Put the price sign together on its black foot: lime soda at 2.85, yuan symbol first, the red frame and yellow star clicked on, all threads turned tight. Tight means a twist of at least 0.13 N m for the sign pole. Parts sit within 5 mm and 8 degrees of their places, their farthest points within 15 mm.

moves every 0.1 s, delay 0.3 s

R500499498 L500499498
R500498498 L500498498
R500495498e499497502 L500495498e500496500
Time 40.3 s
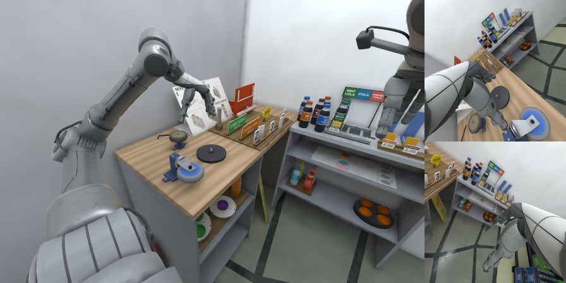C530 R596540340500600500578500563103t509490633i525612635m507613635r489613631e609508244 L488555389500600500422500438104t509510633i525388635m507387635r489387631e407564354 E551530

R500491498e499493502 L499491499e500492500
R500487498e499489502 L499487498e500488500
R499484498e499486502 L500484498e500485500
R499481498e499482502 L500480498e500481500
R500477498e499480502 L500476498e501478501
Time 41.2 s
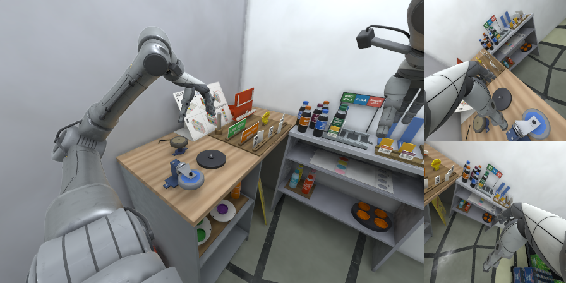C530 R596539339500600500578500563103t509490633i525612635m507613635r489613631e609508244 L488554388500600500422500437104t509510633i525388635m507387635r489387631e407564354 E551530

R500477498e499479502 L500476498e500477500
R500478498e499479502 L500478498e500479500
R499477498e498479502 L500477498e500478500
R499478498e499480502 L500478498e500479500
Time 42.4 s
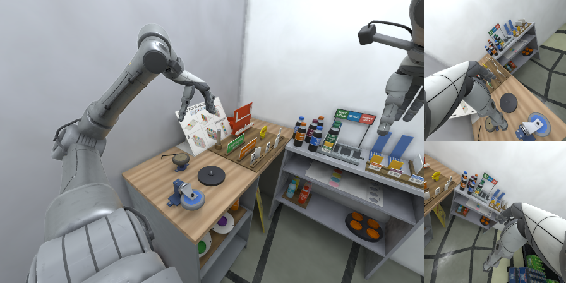C530 R596538339500600500578500563103t509490633i525612635m507613635r489613631e608507244 L488553389500600500422500438104t509510633i525388635m507387635r489387631e407563354 E551530

R500477498e499479502 L499477498e500478500
R500477498e499479502 L500476498e500477500
R500477498e499479502 L500476498e500477500
R500476498e498478502 L500476498e500477500
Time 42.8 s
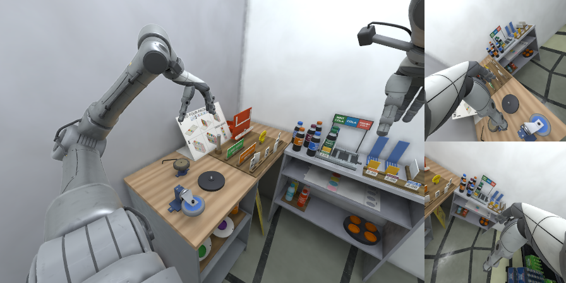C530 R596538339500600500578500563103t509490633i525612635m507613635r489613631e608507244 L488553388500600500422500438104t509510633i525388635m507387635r489387631e407563354 E551530

R500477498e498479502 L500477498e500478500
R499478498e499481502 L500478498e500479500
R499478498e499481503 L500478498e501479500
R500478498e499480502 L500477498e500478500
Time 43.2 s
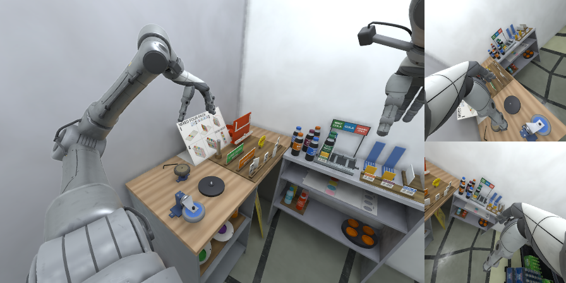C530 R596538339500600500578500563103t509490633i525612635m507613635r489613631e608507244 L488553388500600500422500438104t509510633i525388635m507387635r489387631e407563354 E551530

R500478497e499480502 L499478498e500479500
R500479497e499481502 L499479498e500480500
R500478498e498480503 L500478498e500479500
R500478498e498480503 L500478498e500478500
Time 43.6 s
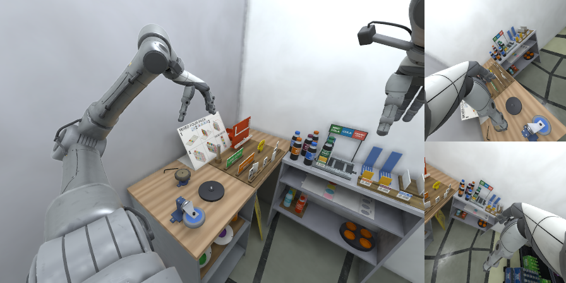C530 R596538339500600500578500563103t509490633i525612635m507613635r489613631e608507244 L488553388500600500422500438104t509510633i525388635m507387635r489387631e407563353 E551530

R499480498e499482503 L500480498e500480500
R499484498e500484503 L500483498e500484500
R500488498e500487502 L500487498e500487499
R500492498e500492502 L499492498
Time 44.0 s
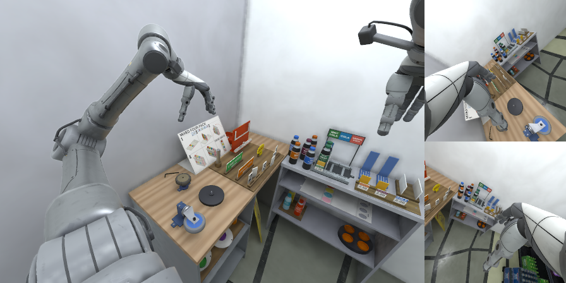C530 R596538339500600500578500563103t509490633i525612635m507613635r489613631e608507244 L488553388500600500422500437104t509510633i525388635m507387635r489387631e407563353 E551530

L499496498
hold
L500498498
hold
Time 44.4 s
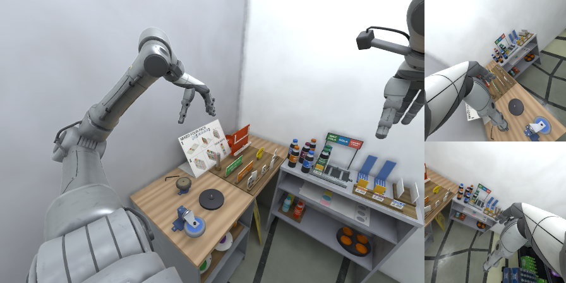C530 R596540339500600500578500563103t509490633i525612635m507613635r489613631e609508244 L488555388500600500422500437104t509510633i525388635m507387635r489387631e407565353 E551530

R500498497
hold
B501499502
B503496506
B505493511
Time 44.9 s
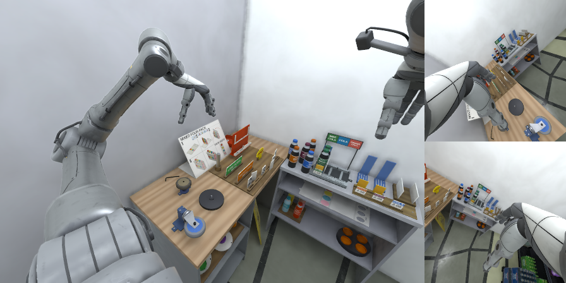C530 R596540339500600500578500563103t509490633i525612635m507613635r489613631e609508244 L488555388500600500422500437104t509510633i525388635m507387635r489387631e407565353 E551530

B507490517
B509487522
B511483527
B513480531
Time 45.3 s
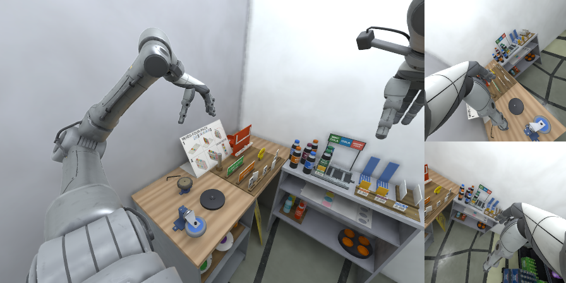C530 R596540339500600500578500563103t509490633i525612635m507613635r489613631e610508244 L488555388500600500422500437104t509510633i525388635m507387635r489387631e408564353 E551530

B516478536
B518475541
B520472546
B522470550
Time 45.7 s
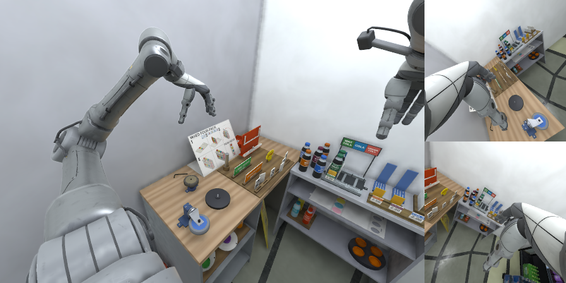C530 R596540339500600500578500563103t509490633i525612635m507613635r489613631e610508244 L488555388500600500422500438104t509510633i525388635m507387635r489387631e407564353 E551530

B525467555
B526465559
B527463562
B529461565
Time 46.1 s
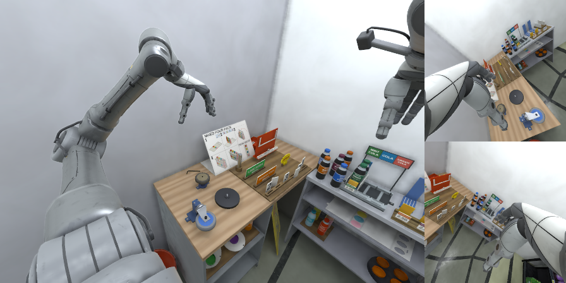C530 R596540339500600500578500563103t509490633i525612635m507613635r489613631e609508244 L488555388500600500422500438104t509510633i525388635m507387635r489387631e407564353 E551530

B531459568
B533457572
B534455575
B535454577
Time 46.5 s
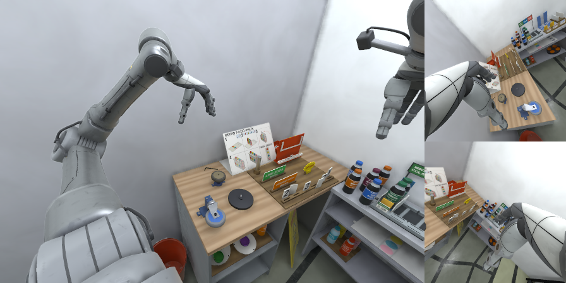C530 R596540339500600500578500563103t509490633i525612635m507613635r489613631e609508244 L488555389500600500422500438104t509510633i525388635m507387635r489387631e407564353 E551530

B536453579
B537452581
B538451583
L500499498 B539451584
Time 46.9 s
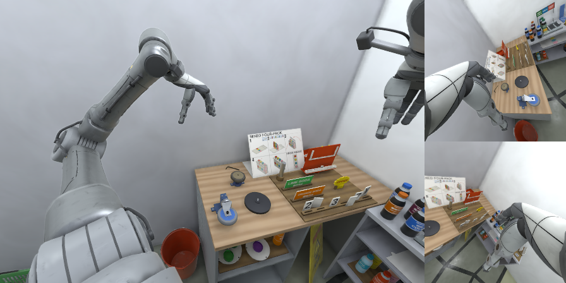C530 R596540339500600500578500563103t509490633i525612635m507613635r489613631e609508244 L488555389500600500422500437104t509510633i525388635m507387635r489387631e407564353 E551530

B539450586
B539449586
B540449586
B540449587
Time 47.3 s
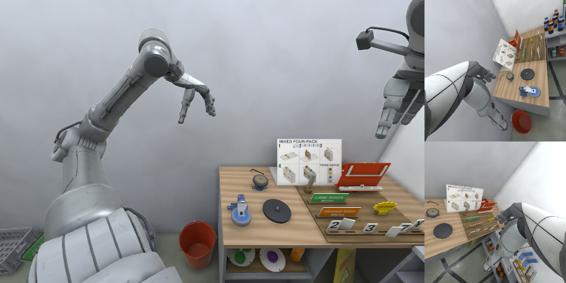C530 R596540340500600500578500563103t509490633i525612635m507613635r489613631e609508244 L488555389500600500422500437104t509510633i525388635m507387635r489387631e407565354 E551530

B540449586
B539449586
B539450586
B538451583
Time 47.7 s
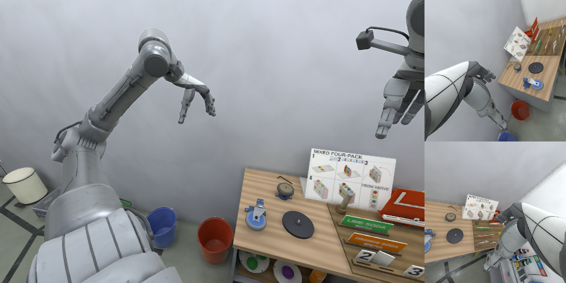C530 R596540340500600500578500563103t509490633i525612635m507613635r489613631e609508244 L488555389500600500422500437104t509510633i525388635m507387635r489387631e407565354 E551530

B538451582
B537452581
B536454578
B535455576
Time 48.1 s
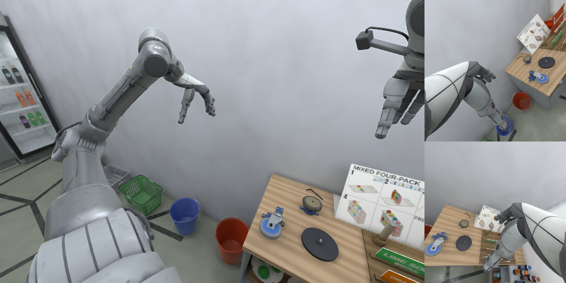C530 R596540340500600500578500563103t509490633i525612635m507613635r489613631e609508245 L488555389500600500422500437104t509510633i525388635m507387635r489387631e407565354 E551530

B533456574
B532458571
B530460568
B528462564
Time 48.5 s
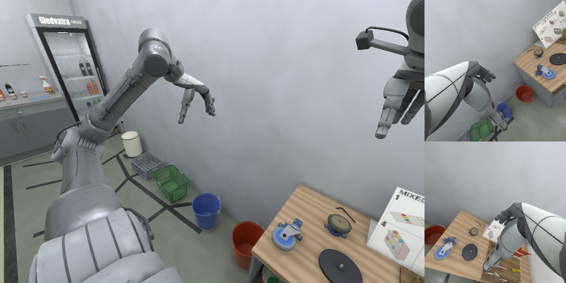C530 R596540340500600500578500563103t509490633i525612635m507613635r489613631e609508245 L488555389500600500422500437104t509510633i525388635m507387635r489387631e407565354 E551530

B527464560
B525466556
B523468552
B521471548
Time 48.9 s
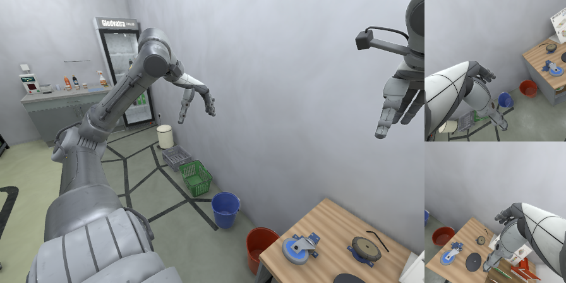C530 R596540339500600500578500563103t509490633i525612635m507613635r489613631e609508244 L488555389500600500422500437104t509510633i525388635m507387635r489387631e407565353 E551530

B520474544
B517477539
B515479534
B512482529
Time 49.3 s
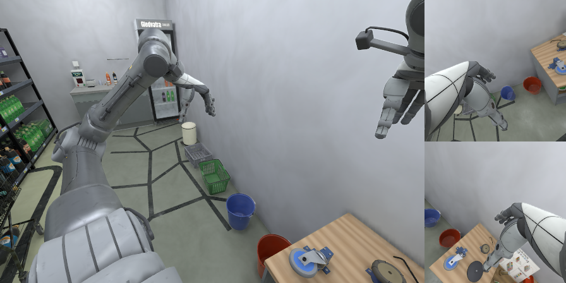C530 R596540339500600500578500563103t509490633i525612635m507613635r489613631e609508244 L488555389500600500422500437104t509510633i525388635m507387635r489387631e407565353 E551530

B510485524
B508488519
B506491515
B504494509
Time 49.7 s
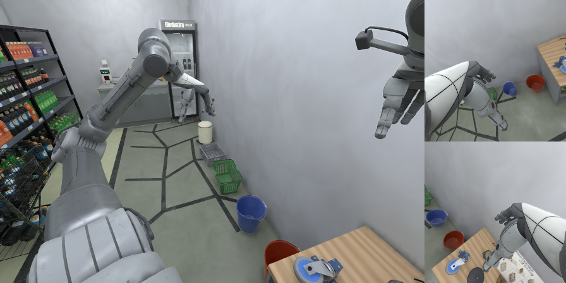C530 R595540339500600500578500563103t509490633i525612635m507613635r489613631e608508244 L488555388500600500422500437104t509510633i525388635m507387635r489387631e407565353 E551530

B502498504
hold
hold
hold
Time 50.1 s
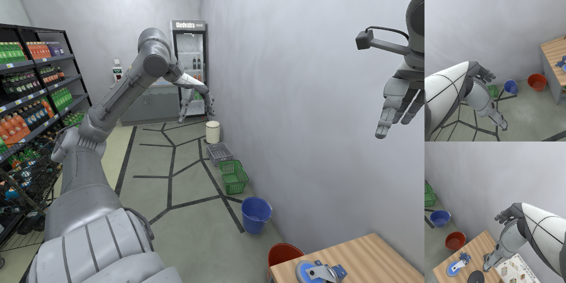C530 R595540339500600500578500563103t509490633i525612635m507613635r489613631e609508244 L488555388500600500422500437104t509510633i525388635m507387635r489387631e407565353 E551530

hold
hold
E494502
E474507
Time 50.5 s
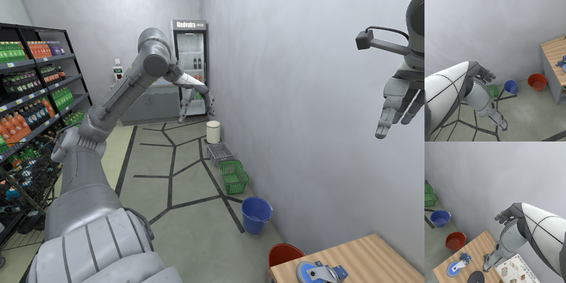C530 R596540339500600500578500563103t509490633i525612635m507613635r489613631e609508244 L488555388500600500422500437104t509510633i525388635m507387635r489387631e407565353 E551530

E444516
E410526
E381534
E362539
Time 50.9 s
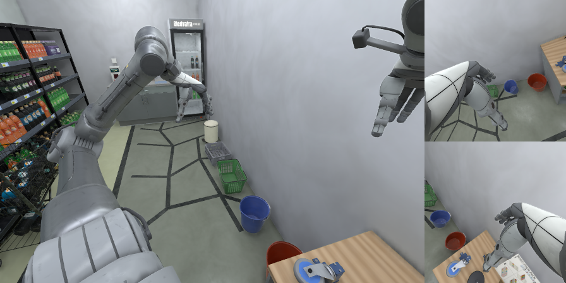C531 R592540342500600500576500565103t509490633i525612635m507613635r489613631e608508247 L483555388500600500424500435104t509510633i525388635m507387635r489387631e403564350 E549531

E356541
E363539
E383533
E413525
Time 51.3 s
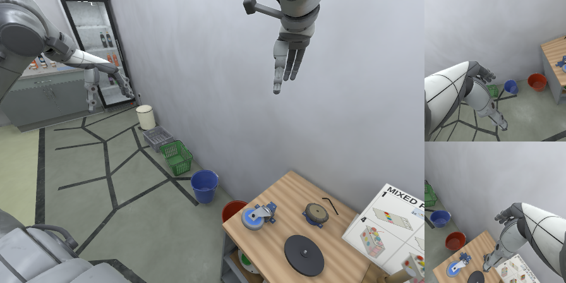C538 R534537372500600500540500592103t509490633i525612635m507613635r489613631e590505294 L416552366500600500460500409104t509510633i525388635m507387635r489387631e360562298 E523538

E449515
hold
hold
hold
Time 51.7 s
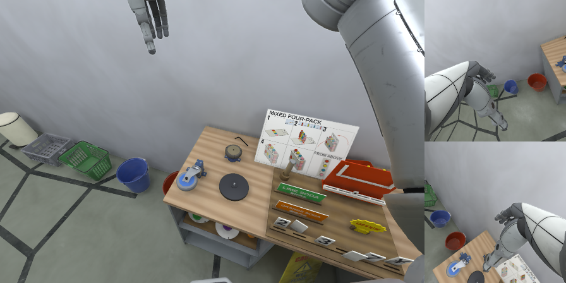C547 R457534372500600500488500599103t509490633i525612635m507613635r489613631e545502332 L358549306500600500512500401104t509510633i525388635m507387635r489387631e345559219 E493547

hold
hold
hold
hold
R502501498499500502500
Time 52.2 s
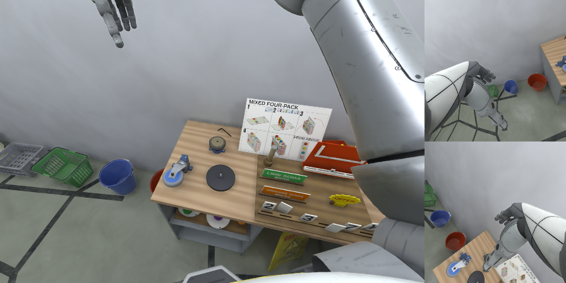C548 R445534368500600500480500598103t509490633i525612635m507613635r489613631e536502336 L352549294500600500520500402104t509510633i525388635m507387635r489387631e347558206 E488548

R501505498496502505500
R502510497492504510500e509510507
R502514496487505515500e517513509
R503516495482508520500e523518512
R504517493476512524500e529525514
R506516491470515528500e536529514
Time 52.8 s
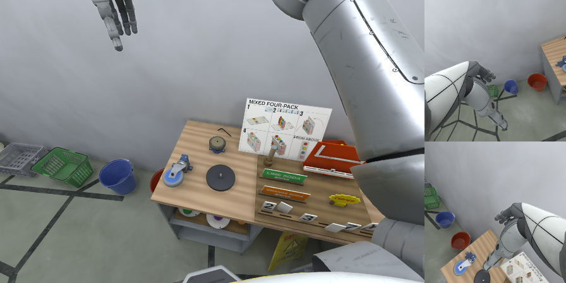C548 R445536367492600494482505598103t509490633i525612635m507613635r489613631e539504338 L353549294500600500520500402104t509510633i525388635m507387635r489387631e347558206 E488548

R508513491464520530500e542533512
R513507494458525532500e547538510
R519501499451530532500e553541506
R527496507444534531500e556543501
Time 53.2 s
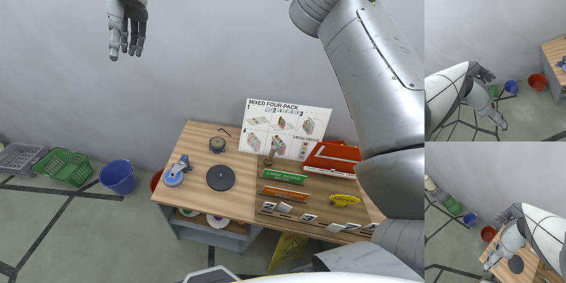C548 R444543363457584467492533594103t509490633i525612635m507613635r489613631e552513343 L353549294500600500520500402104t509510633i525388635m507387635r489387631e347559206 E488548

R536495517438538530500e559544495
R546498529433540528500e561543488
R557505541428542527500e562543481
R567517549425543525500e561539475
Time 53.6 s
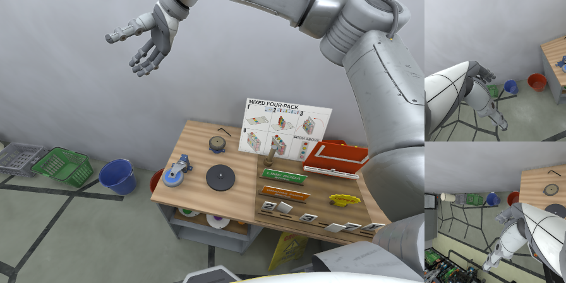C548 R449542363412523459498586552103t509490633i525612635m507613635r489613631e575529345 L352548294500600500520500402104t509510633i525388635m507387635r489387631e347558206 E488548

R577532552422544525500e560534467
R586548549422545524500
R592564542423546523500
R595575529426546523500
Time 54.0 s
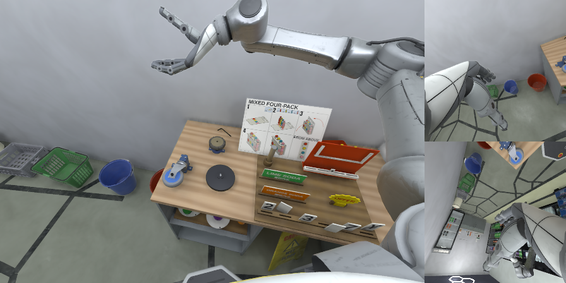C548 R471543382408474528464586463103t509490633i525612635m506613635r489613631e602545337 L352549294500600500520500402104t509510633i525388635m507387635r489387631e346559206 E488548

R596583513430547521500
R594586497435547519500
R589584482441547517500
R580577471448545514500
